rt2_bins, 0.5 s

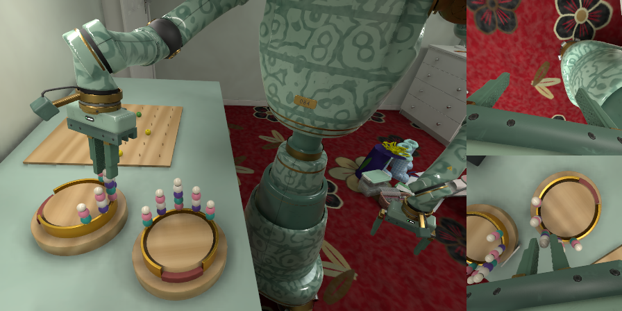R 582 -229 956, 16 2 -99, 15 -99 0, 20. L 88 354 655, -1 1 -100, 0 -100 -1, 110. Base. Camera 803 160 1282, -72 -39 -57, -53 85 8

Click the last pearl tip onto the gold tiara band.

0 119 128 155 128 128 128 116 128 128 128 128 128 128 0 128 128 128
